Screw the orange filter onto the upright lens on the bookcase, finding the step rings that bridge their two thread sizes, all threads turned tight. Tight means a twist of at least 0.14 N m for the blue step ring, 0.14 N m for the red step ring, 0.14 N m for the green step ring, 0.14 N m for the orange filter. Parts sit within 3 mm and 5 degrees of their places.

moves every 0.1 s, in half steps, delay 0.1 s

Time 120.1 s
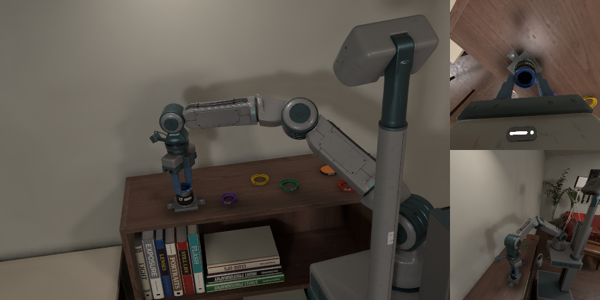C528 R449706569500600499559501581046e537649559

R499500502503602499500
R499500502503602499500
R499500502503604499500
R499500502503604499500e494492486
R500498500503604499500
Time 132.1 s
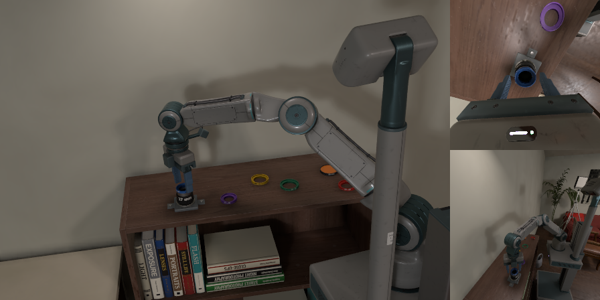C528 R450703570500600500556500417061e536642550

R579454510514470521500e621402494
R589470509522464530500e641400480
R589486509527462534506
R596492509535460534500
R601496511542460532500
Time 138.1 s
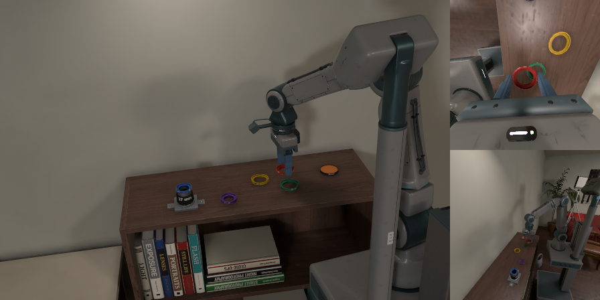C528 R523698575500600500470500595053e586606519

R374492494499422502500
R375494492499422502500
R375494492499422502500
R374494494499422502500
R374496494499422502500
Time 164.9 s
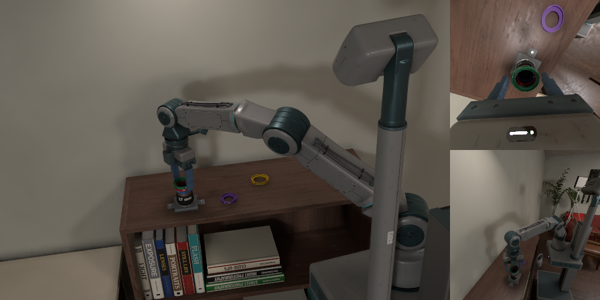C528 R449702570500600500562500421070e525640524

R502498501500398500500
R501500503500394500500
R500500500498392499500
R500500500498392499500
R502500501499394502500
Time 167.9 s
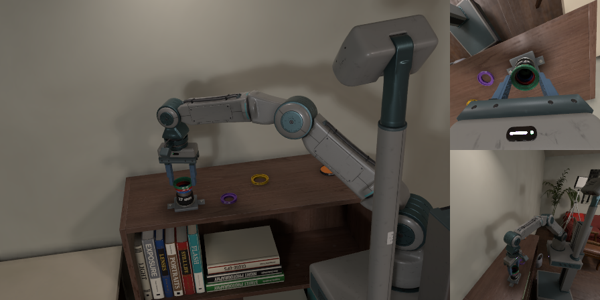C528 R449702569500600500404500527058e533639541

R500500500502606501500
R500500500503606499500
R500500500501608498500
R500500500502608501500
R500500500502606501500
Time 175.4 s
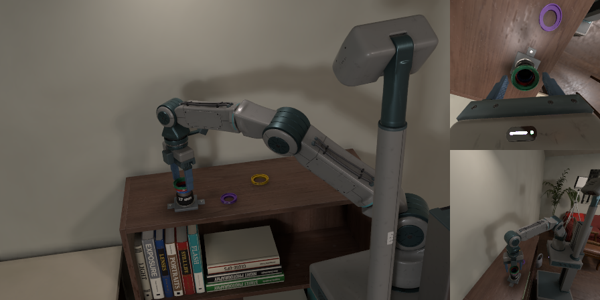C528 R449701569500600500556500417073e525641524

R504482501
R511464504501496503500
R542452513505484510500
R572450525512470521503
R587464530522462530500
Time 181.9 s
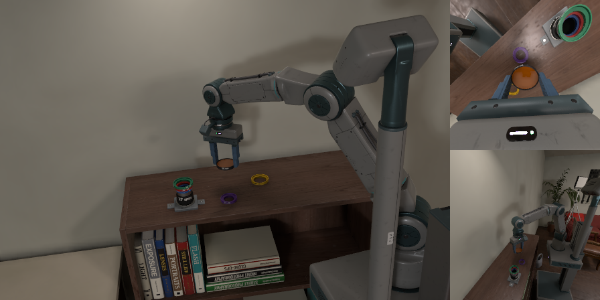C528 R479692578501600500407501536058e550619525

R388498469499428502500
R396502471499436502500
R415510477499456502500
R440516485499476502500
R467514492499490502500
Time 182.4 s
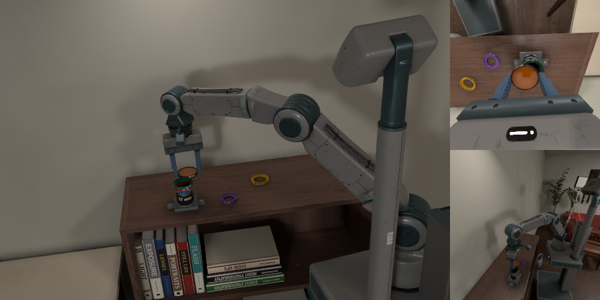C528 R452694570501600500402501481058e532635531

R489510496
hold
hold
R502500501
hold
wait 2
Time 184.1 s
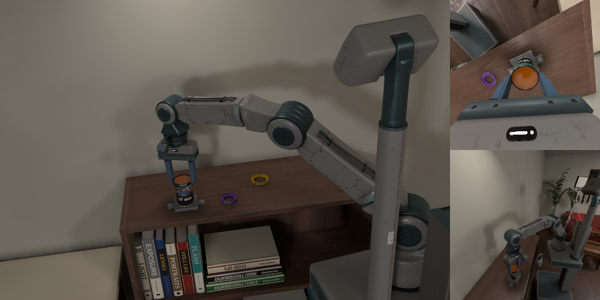C528 R449699569500600500409500542058e527639528

R502508501501604498500
R502508501501606498500
R502508501501606498500
R502506501501604498500
R502506501501604498500e487510481
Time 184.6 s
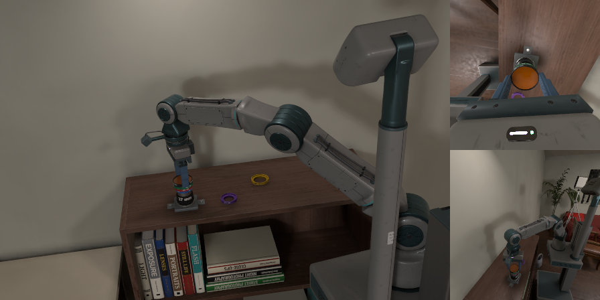C528 R449699569499600499474500597058e526640526

R502506501501604498500
R502506501501604498500
R502506501501606498500
R502504501501606496500
R502504501501604496500
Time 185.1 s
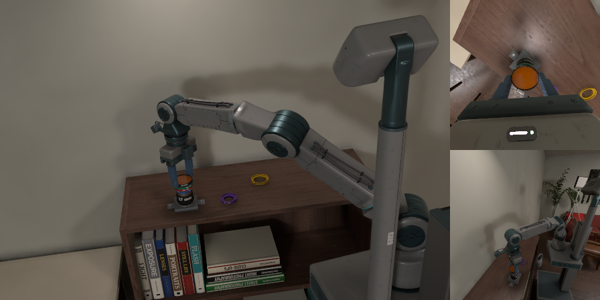C528 R449699569499600500566501575058e524641522

R502504501501604498500
R502504501501604498500e485514483
R500504500499604496500
R500502500499604496500
R500502500501604498500
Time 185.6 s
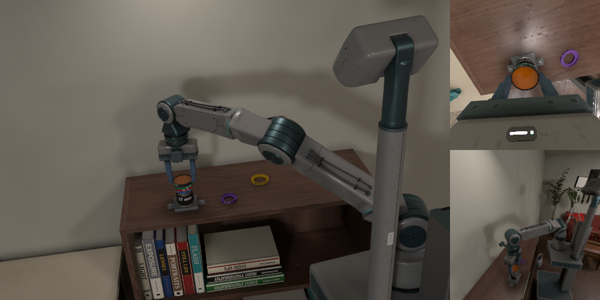C528 R449699569499600500599501488058e521644518

R500502500501602496500
R500502500499590497500
R500502500499570497512
R500502500499542497500
R500502500498512499500
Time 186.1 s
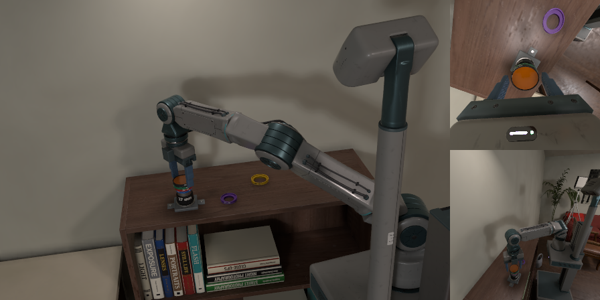C528 R449699569500600500561500420070e519646516

R502498501500462500500e500498500
R502498501500416500500
R501500498500396500500
R502500501497394501500
R502498501497394501500e507492511
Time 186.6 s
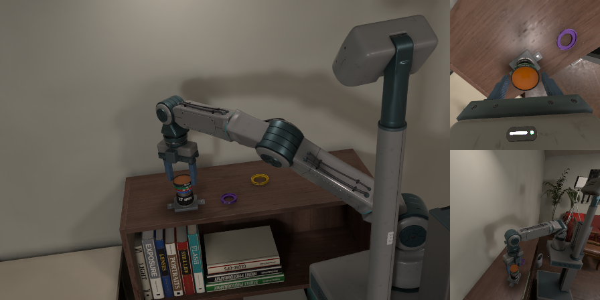C528 R449700569500600500594500467070e520645517

R500498500499392502500
R501502498500392500500
R502500501500394500500
R501498503499394502500
R500498500499394502500
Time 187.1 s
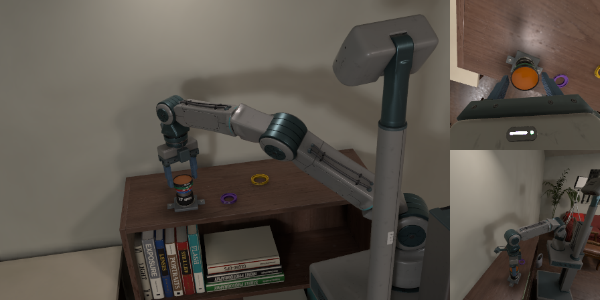C528 R449699569500600500578500562070e522642521

R500500500500394500500e505498510
R500500500500392500500
R500502500500392500500
R502500501499394502500
R502500501499394502500
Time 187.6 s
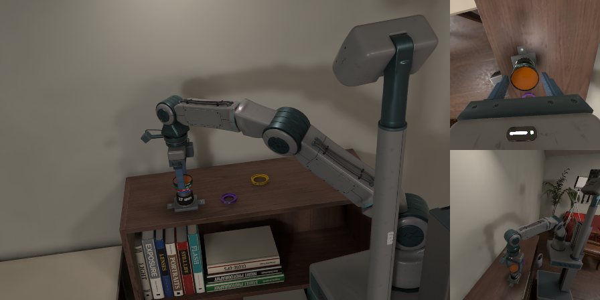C528 R449700569500600500488500599070e525640524

R500500500500394500500
R500500500500394500500e503500509
R500498500500392500500
R501498498500392500500
R502498501498396499500
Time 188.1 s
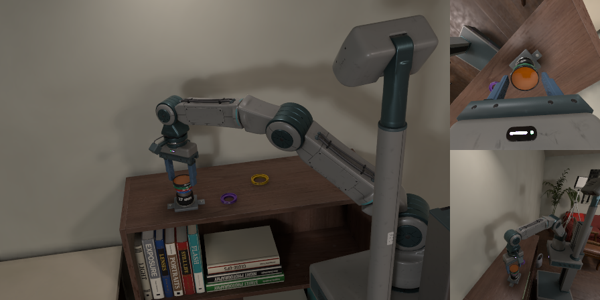C528 R449699569500600500409500542070e527639528

R502500501498412499500
R500502500499432502500
R500500500499460502500
hold
hold
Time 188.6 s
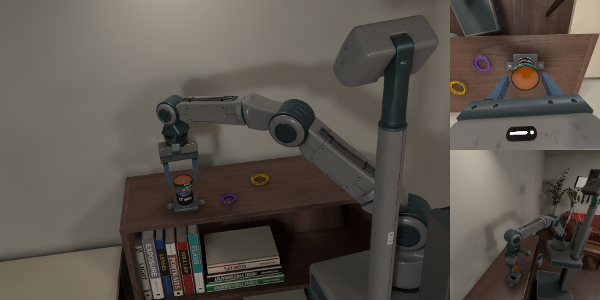C528 R449699569500600500402500481070e529639531

hold
R501500498500504500460
R501500498500514500460
R500500500500550500460
R500500500500586500490e491502482
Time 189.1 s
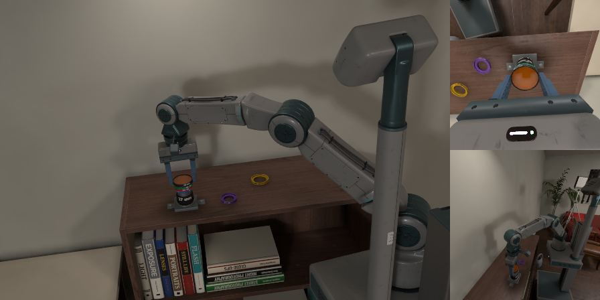C528 R449699569500600500400500491059e529639531

R500500500501604498490
R500500500501606498490
R500500500502606501500
R500500500503608499500
R500500500501608498500
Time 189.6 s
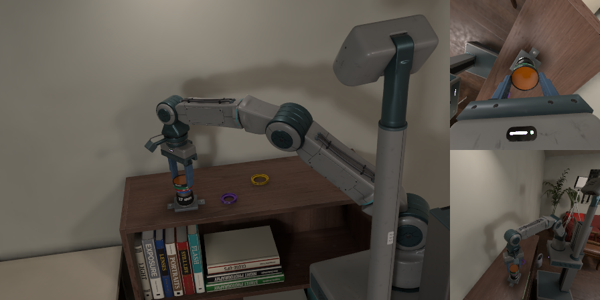C528 R449699569500600500436500577059e527639527

R500500500500606500500e489506482
R500500500500606500500
R500500500501608498500
R500500500501608498500
R500500500503606499500
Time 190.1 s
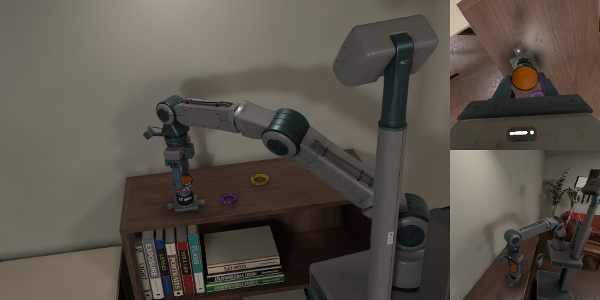C528 R449699569500600500532500595059e524641523

R500500500503606499500
R500500500500606500500e488510484
R500498500501606498500
R500498500501608498500
R500498500503608499500
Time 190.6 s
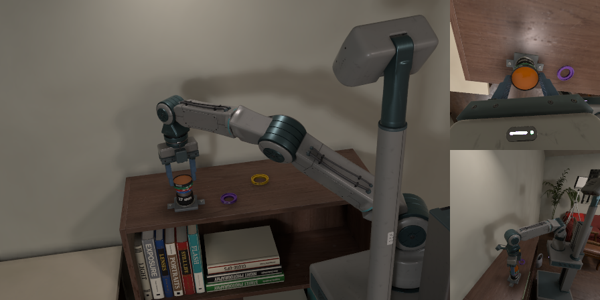C528 R449700569500600499597501523059e522643520

R500498500501606496500
R500498500501606498500
R500498500501604498500e487514488
R500498500499590497500
R500498500499570497511
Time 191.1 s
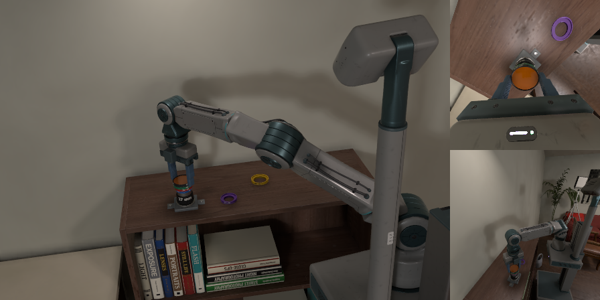C528 R449700569499600500573501432059e520645516

R500498500499542497500
R502500501499512497500
R502500501498462499500
R502500501499414502500
R502500501499394502500e508490507
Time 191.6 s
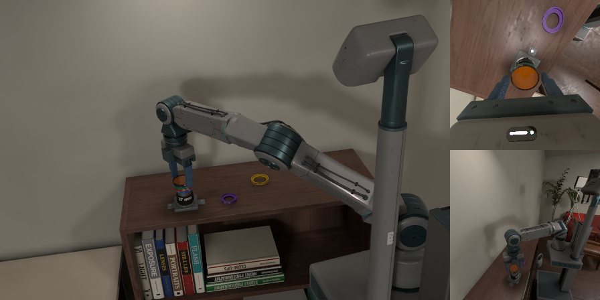C528 R449699569500600500570500428070e519646516

R502500501500392500500
R500500500500392500500
R500498500500392500500
R502498501500392500500
R500500500500392500500e508494509
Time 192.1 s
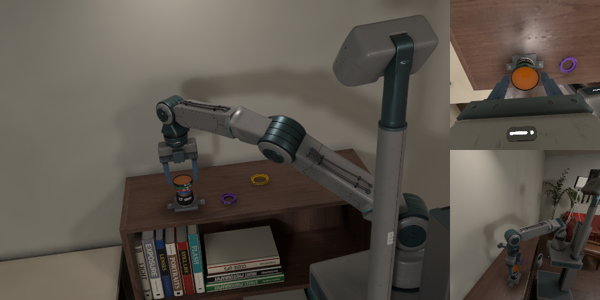C528 R449699569500600500597500522070e521643519

R500500500497392501500
R501500498497392501500
R502500501500392500500
R502500501500392500500
R500498500499392502500e506494508
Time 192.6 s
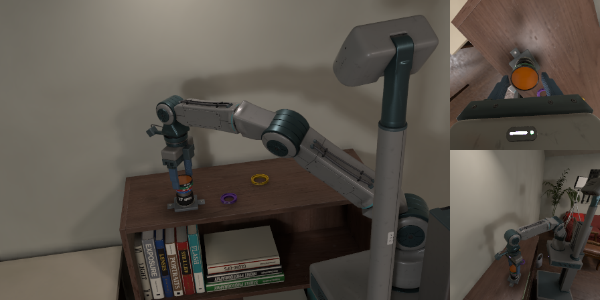C528 R449700569500600500531500595070e524641523

R500498500499392502500
R501500498500392500500
R502500501500392500500
R502500501500392500500
R502500501500392500500
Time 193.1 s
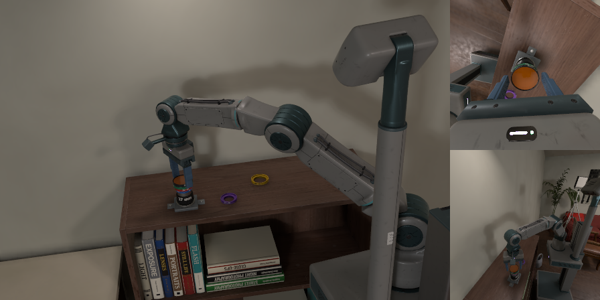C528 R449699569500600500435500576070e526640526

R500500500497392501500
R499500502497396501500e505498512
R499500502500410500500
R499500497500428500460
R501500498500456500460
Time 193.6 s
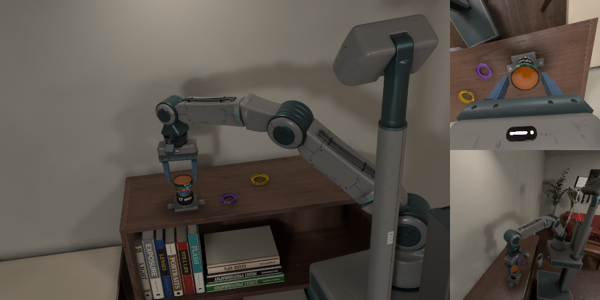C528 R449700569500600500400500493070e528639530

R502498501500490500460
R500498500500540500490
R500498500500584500490
R500498500502604501490
R500498500502608501500
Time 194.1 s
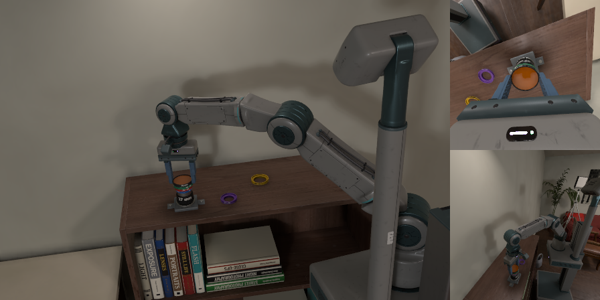C528 R449700569500600499403500522058e528639530

R500498500500608500500e490506480
R500498500501608498500
R500498500503608499500
R500498500502606501500
R500498500500606500500
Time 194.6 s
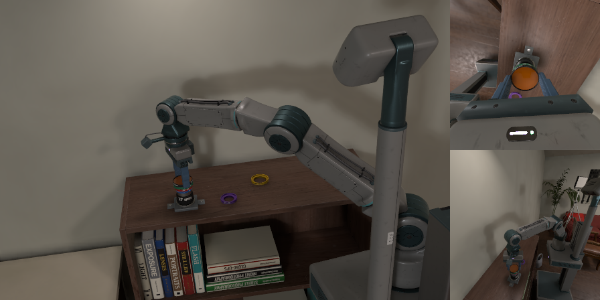C528 R449700569500600500468500595058e526640525

R500498500501608498500
R500498500501608498500
R500498500500608500500e489508482
R500498500502608501500
R500498500503606499500
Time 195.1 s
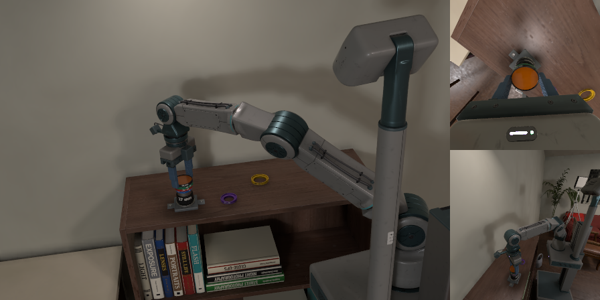C528 R449700569500600500564500577058e523642522

R500498500500606500500
R500498500501608498500
R500498500501608498500
R500498500501608498500e488514486
R500498500501608498500
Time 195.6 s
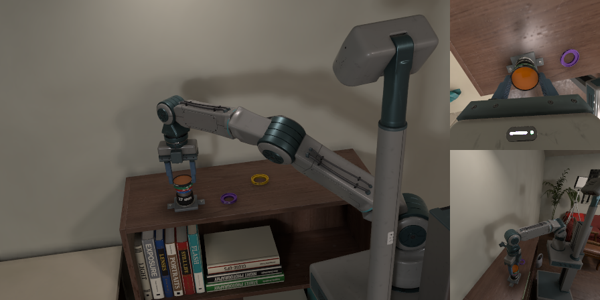C528 R449700569500600499599500486058e521644519

R500498500501604498500
R500498500501590498500
R500498500501570498500
R500498500501540498500
hold
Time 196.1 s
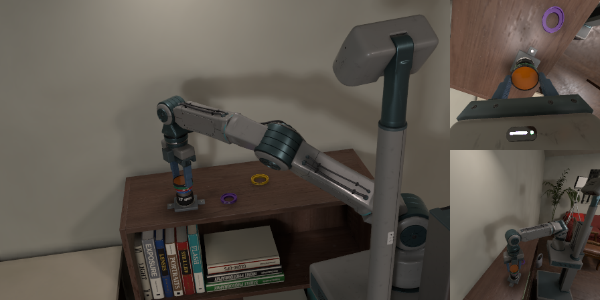C528 R449700569500600500560500420058e519646515

R501498503500508500500
hold
R502498501
R502498501500506500515
hold
R502496501
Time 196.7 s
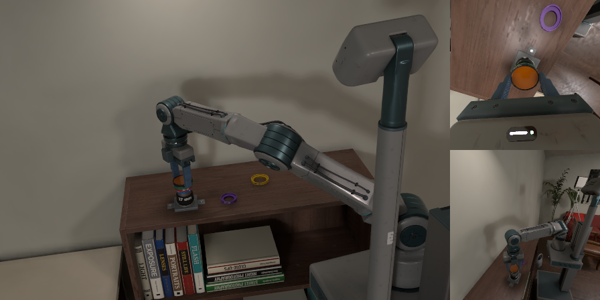C528 R449700569500600500558500419072e519646516

hold
R500498500500500500507
R500486500
R500470500499496502512
R502446501504474508500
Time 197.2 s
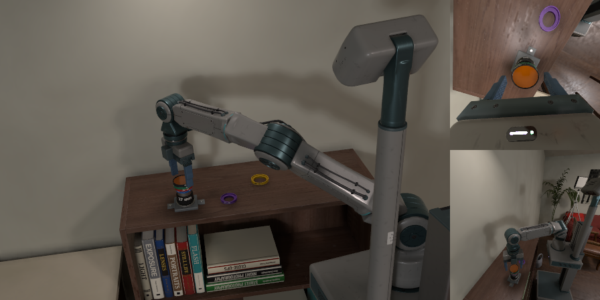C528 R449697569500600500557500418091e519646516

R504426499510448516507e530456484
R510414495519426525500e558426457
R519414491530416532500e588402440
R535426484541414536500e622388432
R546442481549414537500e650392445
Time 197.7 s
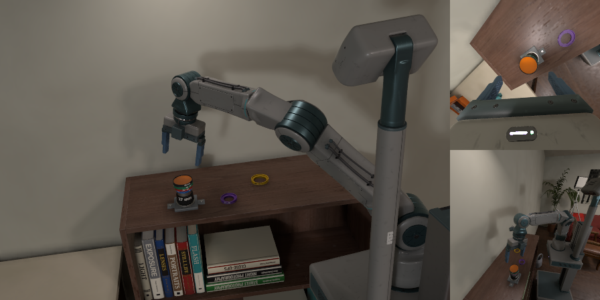C528 R452676568475596512590527466099e532630509

R543460482555422532500
R533476487553434525500
R519488491540456519500
R507492498525478514500
R500496500512492508500
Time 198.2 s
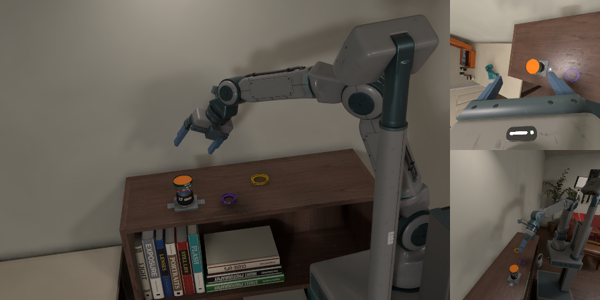C528 R461668564441577525579549537099e567609502

hold
R500500500
hold
hold
hold
